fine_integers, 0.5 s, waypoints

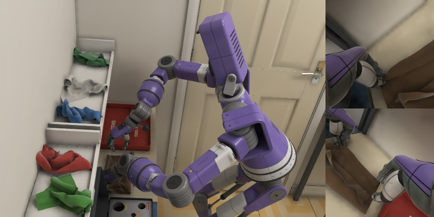R 543 -74 72, 0 0 -100, 96 27 0, 33, tips 15 23 124, 21 71 125, 4 71 125, -13 71 121. L 598 131 17, 5 0 -100, -100 8 -5, 0, tips 15 -38 125, 22 -52 126, 4 -51 126, -12 -47 122. Base. Camera 472 1266 1305, -7 -80 -59, -100 1 9
54302,-7367,7209,-18933,-25054,-83,3308,1528,2291,12450,2127,7096,12523,391,7101,12515,-1274,7126,12132,59763,13132,1670,-21050,22820,-583,0,1532,-3786,12530,2150,-5205,12619,371,-5059,12609,-1232,-4686,12177,0,0,0

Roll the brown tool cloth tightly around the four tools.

54320,-7359,7199,-18933,-25053,-80,3305,1522,2326,12402,2124,7094,12507,389,7079,12520,-1276,7119,12136,59677,13116,2609,-21061,22828,-561,0,1686,-5924,11745,2005,-3937,12130,457,-4414,12314,-1230,-4667,12174,0,10,0
